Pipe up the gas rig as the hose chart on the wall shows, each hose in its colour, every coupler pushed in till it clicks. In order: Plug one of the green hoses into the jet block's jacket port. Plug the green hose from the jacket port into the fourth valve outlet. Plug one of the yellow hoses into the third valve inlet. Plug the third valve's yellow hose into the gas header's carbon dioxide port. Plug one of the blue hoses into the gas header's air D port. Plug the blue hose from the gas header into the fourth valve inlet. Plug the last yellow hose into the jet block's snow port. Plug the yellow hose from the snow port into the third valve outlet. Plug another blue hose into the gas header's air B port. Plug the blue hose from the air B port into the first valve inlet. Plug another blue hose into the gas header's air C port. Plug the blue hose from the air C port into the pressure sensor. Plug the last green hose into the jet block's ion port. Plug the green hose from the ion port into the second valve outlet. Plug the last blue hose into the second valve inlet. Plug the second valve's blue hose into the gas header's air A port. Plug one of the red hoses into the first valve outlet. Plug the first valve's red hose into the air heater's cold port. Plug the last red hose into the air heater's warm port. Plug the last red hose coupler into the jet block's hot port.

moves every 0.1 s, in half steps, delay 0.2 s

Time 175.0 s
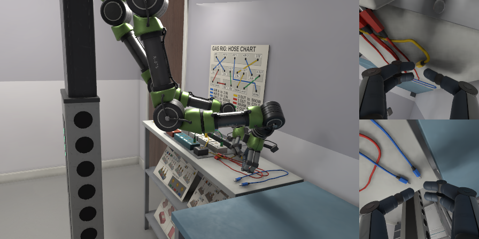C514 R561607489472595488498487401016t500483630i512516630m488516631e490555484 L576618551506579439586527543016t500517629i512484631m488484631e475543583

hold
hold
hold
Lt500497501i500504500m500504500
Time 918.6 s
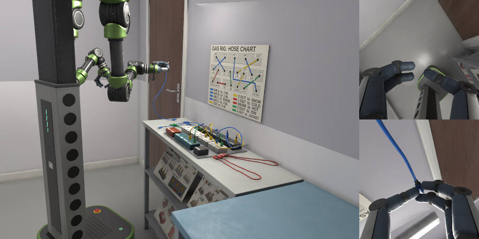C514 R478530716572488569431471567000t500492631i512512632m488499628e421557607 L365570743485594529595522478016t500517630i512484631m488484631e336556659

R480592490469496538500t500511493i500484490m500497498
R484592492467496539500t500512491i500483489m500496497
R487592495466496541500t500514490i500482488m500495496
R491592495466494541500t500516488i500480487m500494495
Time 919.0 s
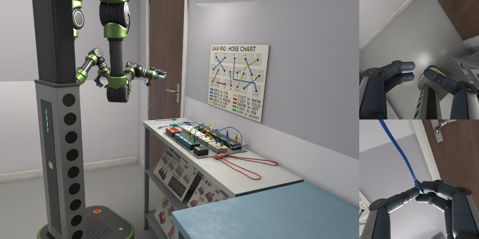C514 R474544715570510570435470570000t500492631i512512632m488499628e421557605 L365570743485594529595522478016t500517630i512484631m488484631e336556659

R496592498467494542500t500517487i500479486m500493495
R503594499467494542500t500518486i500478485m500492494
R509592500469496538500
R516592504470496536500
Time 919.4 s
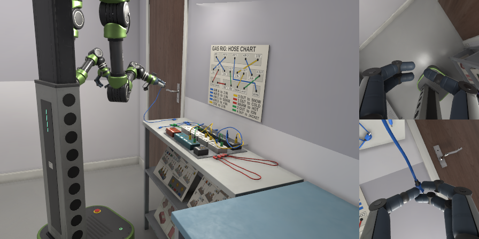C514 R473560715563539567440469574000t500492630i512512632m488498627e421557607 L365570743485594529595522478016t500517630i512484631m488484631e336556659

R522592505472496533500
R529590506476496530500
R537588507478498525500
R545584509483498520500
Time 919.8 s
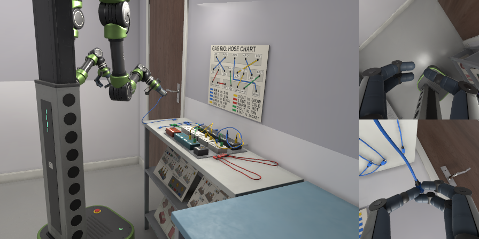C514 R475576715551561560445470578000t500492630i512512632m488498627e423556612 L365570743485594529595522478016t500517630i512484631m488484631e336556659

R554578512487498516500
R561574513492498512500
R565570513494500508500
R569568515
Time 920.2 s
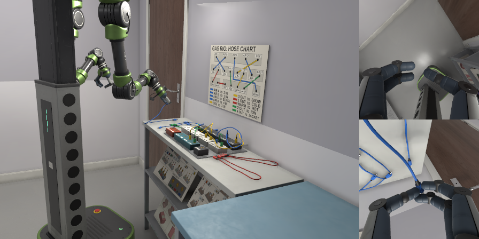C514 R483591717542572555447471580000t500492630i512512632m488498627e426555617 L365570743485594529595522478016t500517630i512484631m488484631e336556659

R567570514
R567570514
R561574513
R553576511
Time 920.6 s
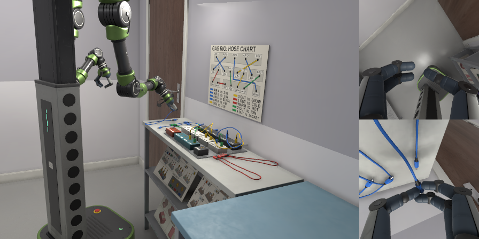C514 R495604720541575553448471580000t500492630i512512632m488498627e432552625 L365570743485594529595522478016t500517630i512484631m488484631e336556659

R539570507
R527556505
R513536500
hold
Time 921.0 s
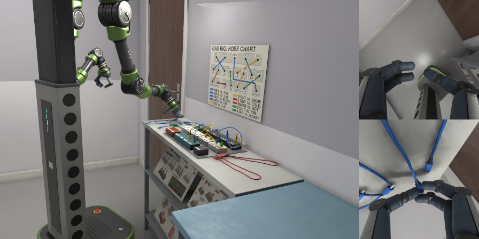C514 R502615722541575553448471580000t500492630i512512632m488498627e435550629 L365570743485594529595522478016t500517630i512484631m488484631e336556659

R501506498t500515490i500480486m500495496
Rt500511493i500482488m500498498
Rt500507496i500485490m500501500
hold
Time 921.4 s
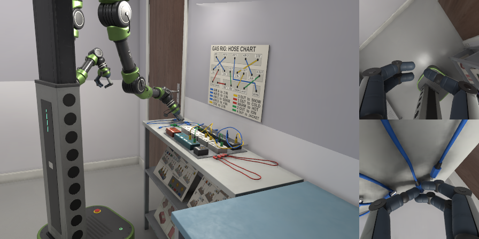C514 R504619722541574553448471580000t500492630i512512632m488498627e437549631 L365570743485594529595522478016t500517630i512484631m488484631e336556659

Rt500508496i500485490m500500499
hold
hold
hold
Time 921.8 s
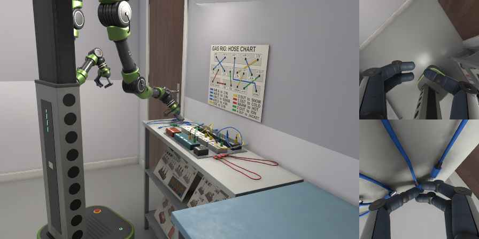C514 R504619723541574553448471580000t500492631i512512632m488499628e437549632 L365570743485594529595522478016t500517630i512484631m488484631e336556659

hold
R509498505
R517498511
R524500515
R521502515
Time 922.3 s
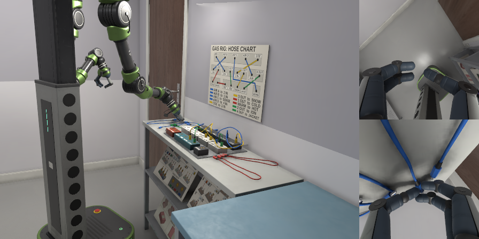C514 R504619723541574553448472580000t500492631i512512632m488499628e437549632 L365570743485594529595522478016t500517630i512484631m488484631e336556659

R515504510
R507502504
R503502499
hold
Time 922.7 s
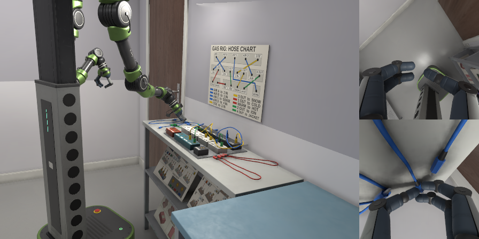C514 R508619726541575553448471580000t500492631i512512631m488499628e440546636 L365570743485594529595522478016t500517630i512484631m488484631e336556659

hold
hold
hold
hold
hold
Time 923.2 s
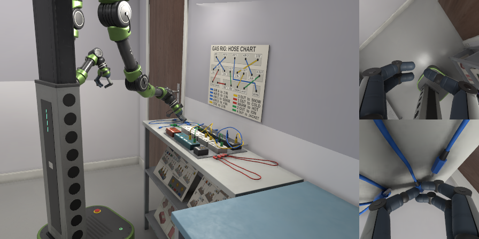C514 R508619726541575553448472580000t500492631i512512631m488499628e440546636 L365570743485594529595522478016t500517630i512484631m488484631e336556659

R498498499
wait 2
Rt500504498i500492496
Rt500500499i500499500m500501500
Rt500498500i500501500m500502500
Rt500497500i500503500m500503500
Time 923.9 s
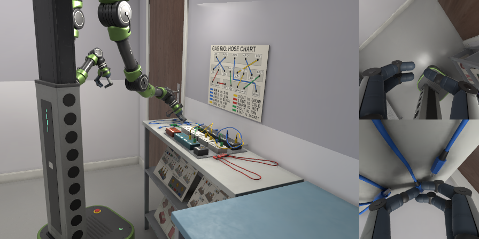C514 R508619726541575553448472580000t500492631i512512632m488499628e440546636 L365570743485594529595522478016t500517630i512484631m488484631e336556659

Rt500495500i500505499m500504500
Rt500491500i500508500m500512501
Rt500493499i500505499m500513502
Ri500501499
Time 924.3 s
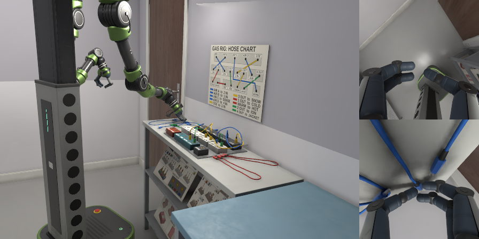C514 R508619726541574553448472580003t500488631i512515631m488503628e440546636 L365570743485594529595522478016t500517630i512484631m488484631e336556659

Rt500499499i500498499m500506502
Rm500503501
Ri500498500m500502501
hold
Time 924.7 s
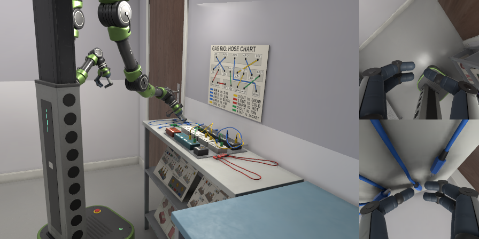C514 R508619726541574553448472580016t500483630i512516630m488515630e440546636 L365570743485594529595522478016t500517630i512484631m488484631e336556659

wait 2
R501496498
R501490498
R499484497
R499478497
R499478497
hold
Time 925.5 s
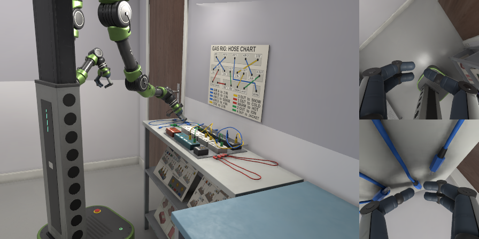C514 R508618726541574553448471580016t500483629i512516630m488516630e440546636 L365570743485594529595522478016t500517630i512484631m488484631e336556659

hold
hold
hold
R499498502502506492500
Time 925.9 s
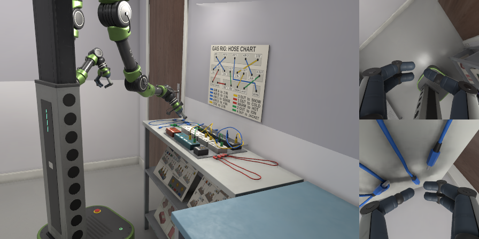C514 R508616726541574553448471580016t500483629i512516630m488516630e439547635 L365570743485594529595522478016t500517630i512484631m488484631e336556659

R498498504501512485500
R498496504501512485500
hold
R500498500502504496500
hold
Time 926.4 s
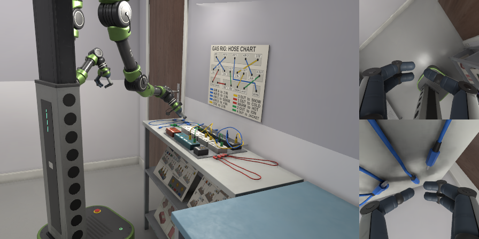C514 R508616726548571551450475583016t500483629i512516630m488516630e439546637 L365570743485594529595522478016t500517630i512484631m488484631e336556659

hold
hold
R500508496500504500500
R499518493500506500500
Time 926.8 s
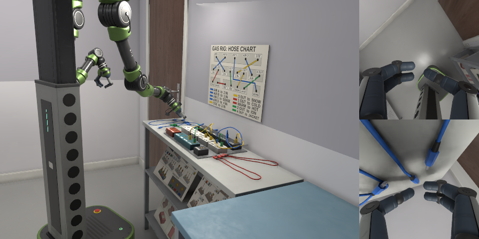C514 R508616726549571551451474583016t500483629i512516630m488516630e439546637 L365570743485594529595522478016t500517630i512484631m488484631e336556659

R499524493500506500500
R498524495
hold
hold
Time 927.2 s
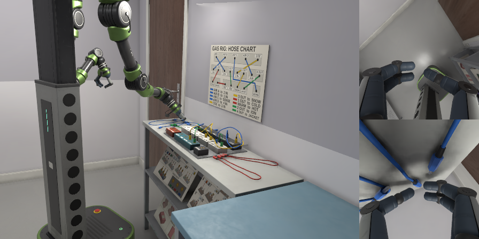C514 R508619726551571549453474585016t500483629i512516630m488516630e439545639 L365570743485594529595522478016t500517630i512484631m488484631e336556659

R499502497
R499500497
hold
hold
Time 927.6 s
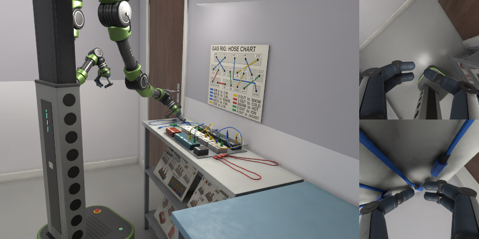C514 R508620726551571549454474585016t500483629i512516630m488516630e439545639 L365570743485594529595522478016t500517630i512484631m488484631e336556659

hold
Rt500505500i500495500m500495500
hold
R499500497t500505500
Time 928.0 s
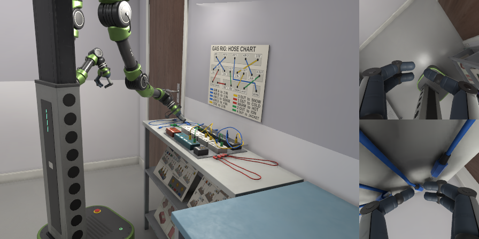C514 R508620726551571549454474585016t500483629i512516630m488516630e439545639 L365570743485594529595522478016t500517630i512484631m488484631e336556659

Rt500505500i500495500m500495500
Rt500503500i500500501m500495500
Rt500499500m500495500
Ri500500499m500495500
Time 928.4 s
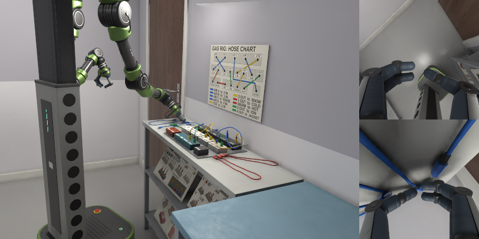C514 R508620726551571549454474585005t500489630i512512631m488510630e439545639 L365570743485594529595522478016t500517630i512484631m488484631e336556659

Rt500503499i500497499m500500499
Rt500506497i500496498m500500498
hold
Ri500495498m500499499
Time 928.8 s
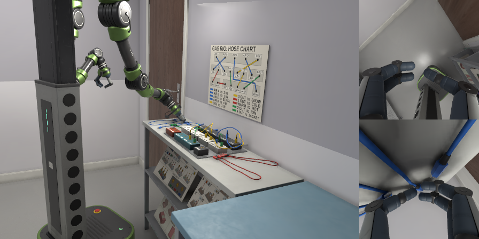C514 R508620726551571549454474585002t500489629i512512631m488506630e439545639 L365570743485594529595522478016t500517630i512484631m488484631e336556659

hold
R500502500
hold
hold
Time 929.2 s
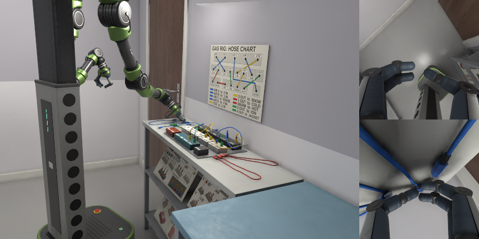C514 R508620725551571549454474585001t500491628i512512631m488505629e439545639 L365570743485594529595522478016t500517630i512484631m488484631e336556659

hold
hold
hold
hold
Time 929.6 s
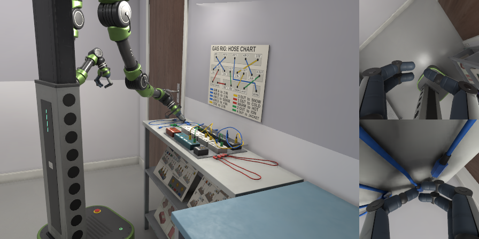C514 R508620726551571549454474585001t500491628i512512631m488505628e439545639 L365570743485594529595522478016t500517630i512484631m488484631e336556659

hold
R499498497
R499490497
R499480497
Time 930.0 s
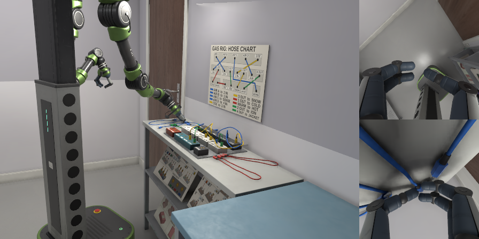C514 R508620726551571549454474585001t500491628i512512631m488505628e439545639 L365570743485594529595522478016t500517630i512484631m488484631e336556659

R500468500t500502500i500494497m500501501
R499466497t500500501i500495497m500502501
R499476497
hold
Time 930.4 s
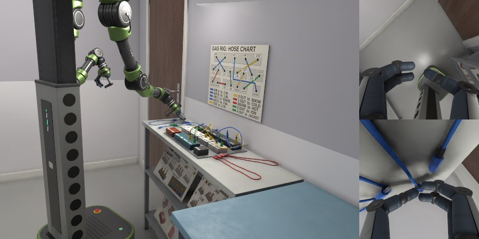C514 R508617726551571549454474585001t500491629i512512631m488506629e439546638 L365570743485594529595523478016t500517630i512484631m488484631e336556659

hold
hold
hold
hold
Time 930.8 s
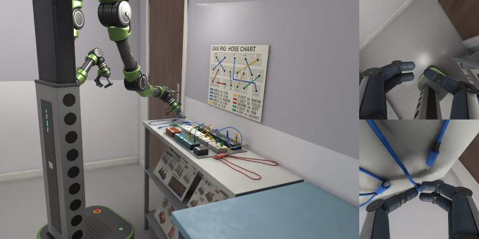C514 R508615725551571549454474585003t500489630i512512631m488507629e438546637 L365570743485594529595522478016t500517630i512484631m488484631e336556659

hold
hold
hold
hold
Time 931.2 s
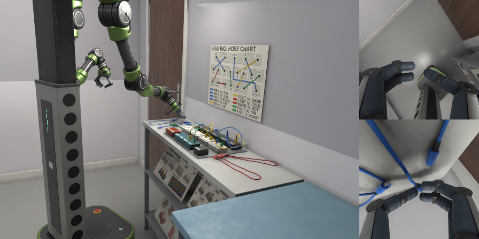C514 R508615725551571549454474585003t500489630i512512631m488507629e438546637 L365570743485594529595522478016t500517630i512484631m488484631e336556659

hold
hold
hold
hold
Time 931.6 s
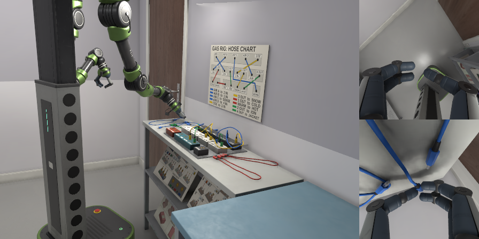C514 R508615725551571549454474585003t500489630i512512631m488507629e438546637 L365570743485594529595522478016t500517630i512484631m488484631e336556659

hold
hold
hold
hold
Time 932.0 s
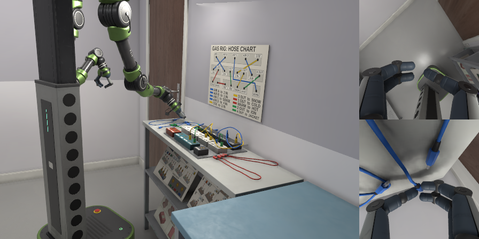C514 R508615725551571549454474585003t500489630i512512631m488507629e438546637 L365570743485594529595522478016t500517630i512484631m488484631e336556659

hold
hold
hold
hold
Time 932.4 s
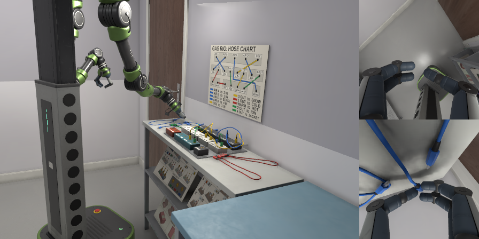C514 R508615725551571549454474585003t500489630i512512631m488507629e438546637 L365570743485594529595522478016t500517630i512484631m488484631e336556659

hold
hold
hold
hold
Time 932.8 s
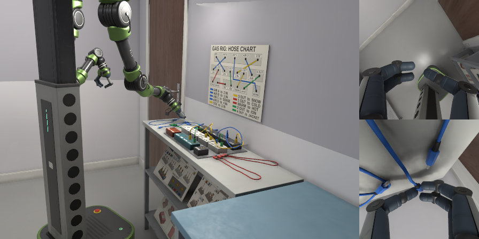C514 R508615725551571549454474585003t500489630i512512631m488507629e438546637 L365570743485594529595522478016t500517630i512484631m488484631e336556659

hold
hold
hold
hold
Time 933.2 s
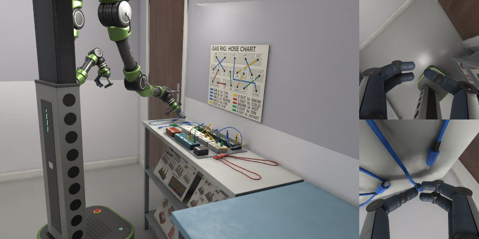C514 R508615725551571549454474585003t500489630i512512631m488507629e438546637 L365570743485594529595522478016t500517630i512484631m488484631e336556659

hold
hold
hold
hold
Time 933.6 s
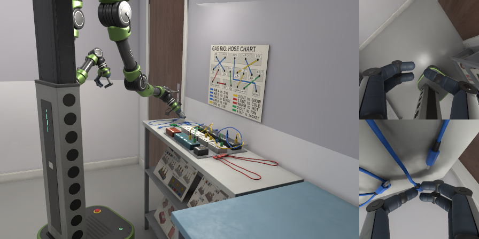C514 R508615725551571549454474585003t500489630i512512631m488507629e438546637 L365570743485594529595522478016t500517630i512484631m488484631e336556659

hold
hold
hold
hold
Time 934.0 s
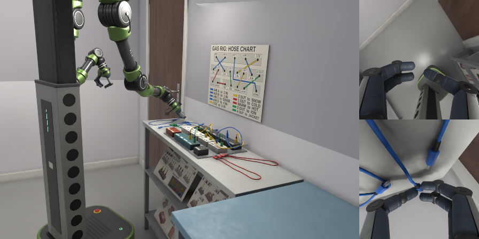C514 R508615725551571549454474585003t500489630i512512631m488507629e438546637 L365570743485594529595522478016t500517630i512484631m488484631e336556659

hold
hold
hold
hold
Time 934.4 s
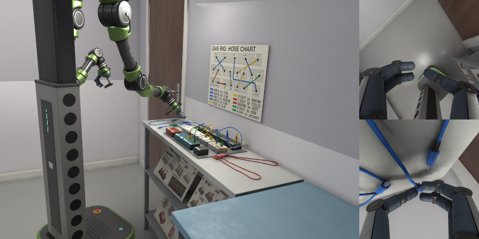C514 R508615725551571549454474585003t500489630i512512631m488507629e438546637 L365570743485594529595522478016t500517630i512484631m488484631e336556659

hold
hold
hold
R500476496503506504500t500502499
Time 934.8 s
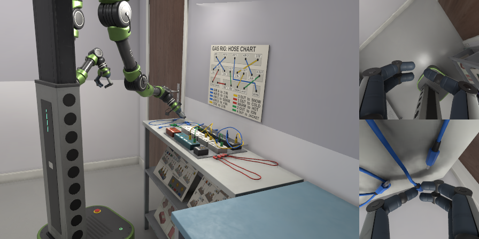C514 R508615725551571549454474585003t500489630i512512631m488507629e438546637 L365570743485594529595522478016t500517630i512484631m488484631e336556659

R502452492505512507500t500505497i500493496m500498499
R504426484512526515500t500508495i500491495m500495498
R504414475518538523500
R505412469524548528500t500508496i500489494m500495498
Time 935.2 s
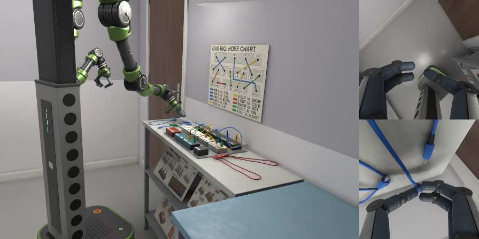C514 R509610725551571548460471587001t500491629i512512631m488506629e438547636 L365570743485594529595522478016t500517630i512484631m488484631e336556659

R506416467526552529500t500508496i500487492m500496498
R506424467527552530500t500510494i500485491m500496497
R507428463527554530500t500511492i500484489m500495496
R507430459529554531500t500513491i500482488m500494496
